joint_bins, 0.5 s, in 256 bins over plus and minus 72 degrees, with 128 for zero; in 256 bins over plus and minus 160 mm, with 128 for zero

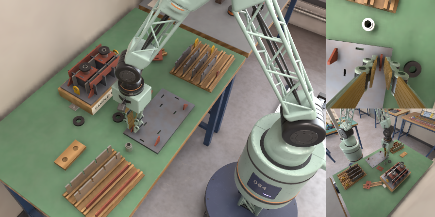R joints 66 28 125 -1 27 -65, 270 -551 861, 0 -1 -100, -1 -100 1, 19. Torso joints 21. Base. Camera 878 -60 2001, -52 -31 -80, -54 84 3

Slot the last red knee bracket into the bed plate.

129 120 125 130 140 125 28 128 128 128 128
